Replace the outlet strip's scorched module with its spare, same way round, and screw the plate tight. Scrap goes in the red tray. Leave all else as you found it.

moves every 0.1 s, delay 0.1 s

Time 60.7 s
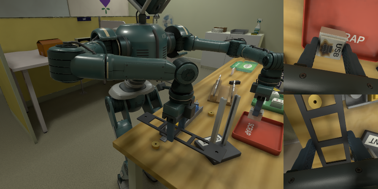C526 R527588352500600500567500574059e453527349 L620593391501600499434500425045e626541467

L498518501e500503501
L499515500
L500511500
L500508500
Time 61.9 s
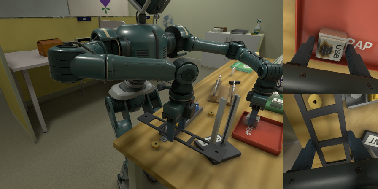C526 R527588352500600500567500574059e453527349 L620601391501600499434500425058e626543467

L501491500
L503485503500499500500
L508481507
L516481513499498500500
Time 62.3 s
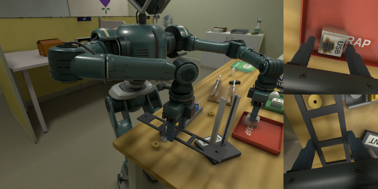C526 R527588352500600500567500574059e453527349 L621595393501600499435500424058e626541469

L524484521499498499500
L531489527500497499500
L537494531500496499500
L539498533500496499500
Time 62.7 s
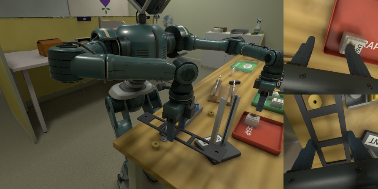C526 R527588352500600500567500574059e453527349 L634590404502600498438500421058e629539480

L539499534499496499500
L539498534499496499500e501495528
L540498534500496499500e500493524
L540498533500496499500
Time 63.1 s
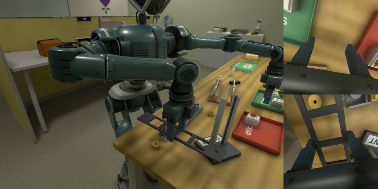C526 R527588352500600500567500574059e453528349 L652589418504600497443500418058e629538493

L539499534499496499500
L539499534499496498500
L539498534500496498500
L539498534500496499500
